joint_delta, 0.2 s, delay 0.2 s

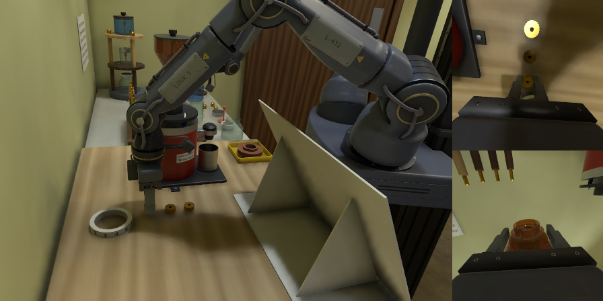R joints 18 44 -11 100 -67 -69 20, 621 -246 262, 82 57 0, -57 82 0, 79. L joints -5 64 -18 73 -6 42 20, 580 223 28, 1 0 -100, -33 95 0, 23. Torso joints 535. Base. Camera 406 836 470, 1 -91 -42, -100 -5 7

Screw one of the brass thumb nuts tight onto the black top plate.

R500500500500500499500498 L450408489511499592522496 B500500500
